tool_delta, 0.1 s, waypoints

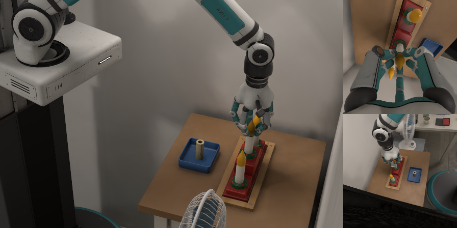R 242 957 1297, 0 100 0, -60 0 80, 31, tips 0 -23 146, 22 -7 146, 14 19 146, -14 19 147, -22 -7 147. Camera 1125, 1 58 82, 100 -2 0

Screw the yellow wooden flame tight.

R500499500500500450491t500505501i496501501m497496501r503495500l505501500
